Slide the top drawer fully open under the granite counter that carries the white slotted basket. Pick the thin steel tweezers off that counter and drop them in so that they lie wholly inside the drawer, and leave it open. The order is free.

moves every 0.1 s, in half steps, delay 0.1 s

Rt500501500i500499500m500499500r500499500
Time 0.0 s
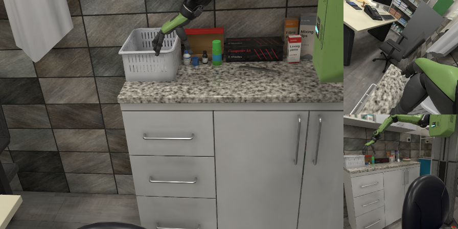C531 R494637588500600500401500513096t515488623i521606624m504606625r487607622e566539565

R509504495506494506500t500509501i500491501m500491500r500491500
R525510488515486515500t500512501i500487501m500488500r500488500
R533514482523484521500t500515501i500486501m500488500r500488500
R534516479526484522500t500513500i500488500m500488500r500488500
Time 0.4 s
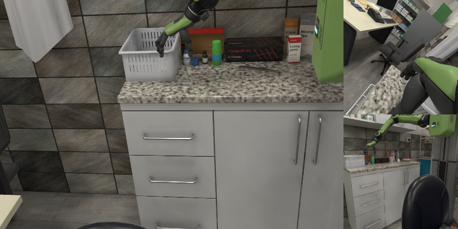C531 R498639585488598513401488503074t515503625i521590626m504593625r488593622e577543569

R532518475528486521500t500512500i500489500m500488500r500488500
R526522472531488519500t500512500i500489500m500488500r500488500
R522524469534492516500t500512500i500488500m500488500r500488500
R519526469535494513500t500510500i500488500m500488500r500488500
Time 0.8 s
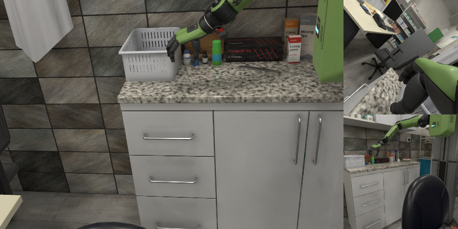C531 R503643581476592531403477493048t515516624i521577626m504579625r488579622e597561571

R516528463537496509500t500509500i500494500m500493500r500495500
R508530461539500504500t500502500i500496500m500495500r500495500
R502532458537500497500t500503500m500497500r500497500
R495534457535500489500t500502499i500496499
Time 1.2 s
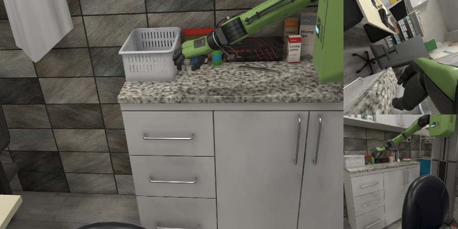C531 R505649574473579555404478485033t515522625i521570626m504571625r488571622e611593561

R487534459533500482500t501510498i500493498m500497499
R481532462529500475500t500501500i500501500m500499500
R480530463525496470500i500503501
R478528464521492468500
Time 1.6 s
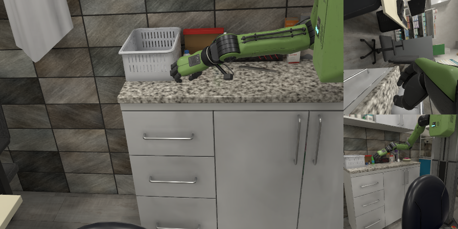C531 R501656565488569572402502481028t515526624i521569625m504569625r488570622e605620542

R476528470516490466500
R475526472513490465500
R476526474510488465500
R477524476508486466500
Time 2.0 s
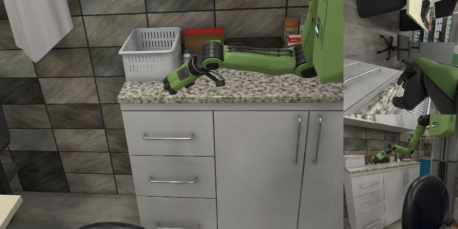C531 R497661560498565576407526476029t515525624i521569626m504569625r488570622e591631529

R478524478506484465500
R478524480504484466500
R480524484502484467500
R482522487502482467500
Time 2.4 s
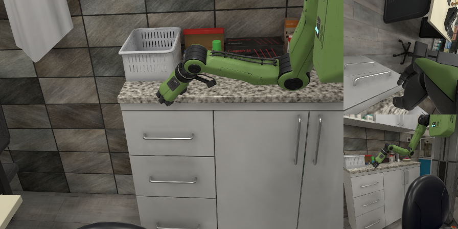C531 R492666557505562578420549466029t515525624i521569626m504569625r488570622e578634521

R483522489500482468500
R484524493499482469500
R485524497499480469500
R486524499498480467500
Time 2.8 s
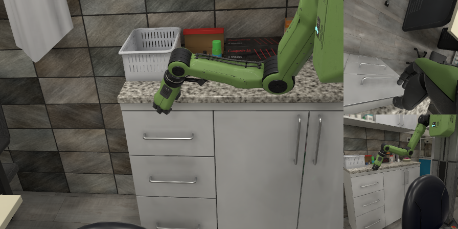C531 R489672555509561579440567455029t515525624i521569626m504569625r488570622e567632517

R489524501498480467500
R491526505497480470500
R494526506495480471500
R495524507495478471500
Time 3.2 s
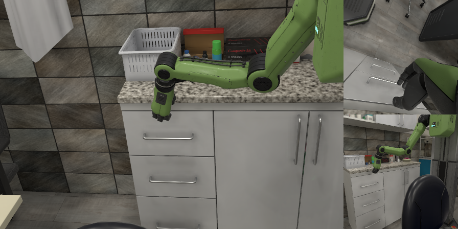C531 R487677557511561579465577446029t515525624i521569626m504569625r488570622e557629516

R496522509492478470500
R498522508492478470500
R498516505494484481500
R501506502498492492500
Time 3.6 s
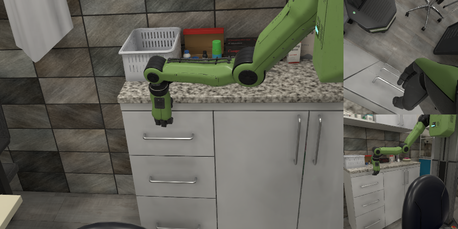C531 R487682559512563577490578438029t515525624i521569626m504569625r488570622e548624516

R500500500499498498500
hold
R499500498
hold
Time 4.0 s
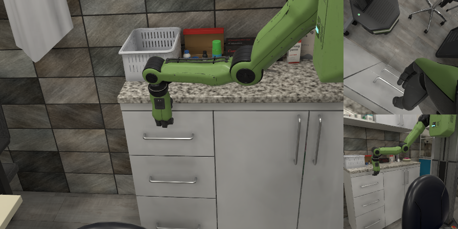C531 R487682559511563577491578438029t515525624i521569626m504569625r488570622e548623516

hold
hold
R500508500e500510500
R500524500e500524500
R500538500e500536500
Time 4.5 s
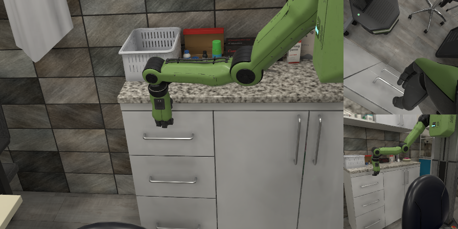C531 R487684558511563577491578438029t515525624i521569626m504569625r488570622e548626516

R500548500e500540500
R500552500e499542498
R500548500e499542498
R499540498e500542500
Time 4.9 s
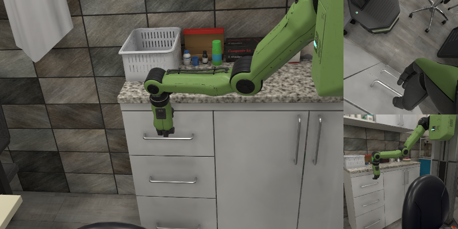C531 R487694559511563577491578438029t515525624i521569626m504569625r488570622e547635516

R499538498e500542500
R499542498e500542500
R500542500e500542500
R500538500e500542500
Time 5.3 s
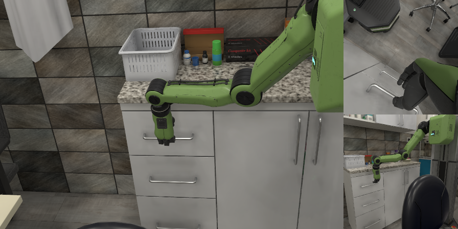C531 R487704558511563577491578438029t515525624i521569626m504569625r488570622e547644516

R500528500e503542501
R500514500e503528501
R500504500
hold
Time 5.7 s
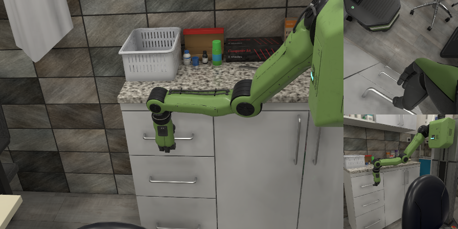C531 R487708559511563577491578438029t515525624i521569626m504569625r488570622e548650516

hold
hold
R503514517501500497500
R506526536
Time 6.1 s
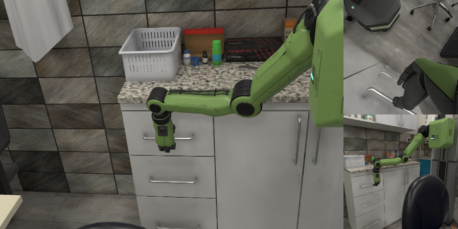C531 R487708559511563577491578438029t515525624i521569626m504569625r488570622e547649517

R505532543502500499500
R504530539502500499500
R502526533
R502522529501498502500
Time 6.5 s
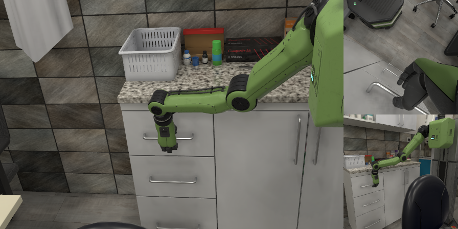C531 R489715568513562578492579439029t515525624i521569626m504569625r488570622e543644520

R503518521502498503500
R503514517
R501508511501500502500
R499502503
